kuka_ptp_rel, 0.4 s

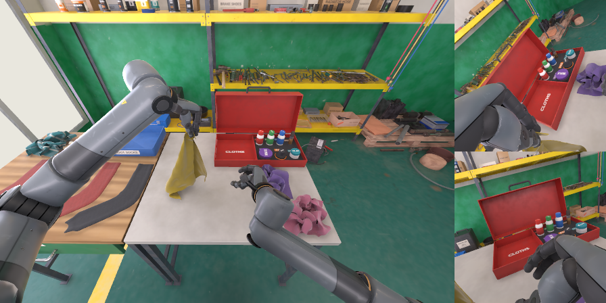R joints 9 36 -48 128 -17 -66 119, 520 -41 987, 44 62 -65, 82 -58 1, 40, tips 17 18 123, 26 75 125, 6 75 124, -13 40 67. L joints 50 48 -28 113 62 -85 21, 600 116 1128, 0 1 -100, -82 57 0, 0, tips 16 -39 125, 24 -52 125, 6 -50 125, -14 -43 56. Torso joints 700. Base. Head 0 42. Camera 134 0 1461, 74 0 -67, 0 -100 0

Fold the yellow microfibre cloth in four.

R: GRIP(40.4)
